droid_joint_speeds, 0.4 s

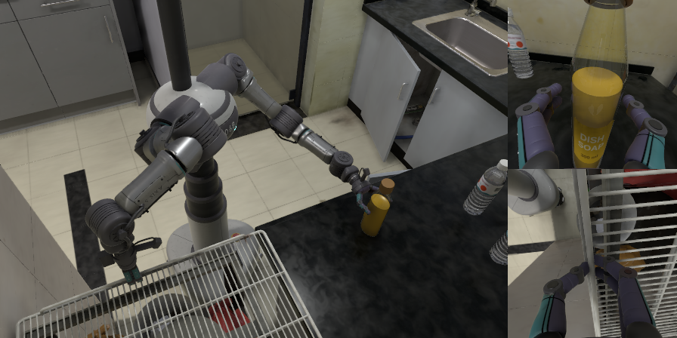R joints 133 7 -91 105 -127 74 111, 152 -464 1010, 6 -5 -100, 76 -65 8, 0, tips 0 -7 96, 8 5 97, -8 5 97. L joints 47 10 140 48 -51 -14 -6, 558 44 862, 81 -58 -6, -58 -82 1, 64, tips 0 38 96, 8 -37 96, -8 -37 97. Torso joints 278. Camera 514 -677 1716, -29 61 -74, 90 43 1

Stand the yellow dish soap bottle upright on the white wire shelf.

[0.00, 0.00, 0.00, 0.00, 0.00, 0.00, 0.00, 1.00, 0.000, 0.000, 0.000, 0.000, 0.000, 0.000, 0.000, 0.000, 0.000, 0.01, 0.04, -0.09, 0.03, 0.23, 0.03, -0.15, 0.41, 0.000, -0.010, 0.000, 0.000, 0.019, 0.000, 0.000, 0.016, 0.000, 0.000]
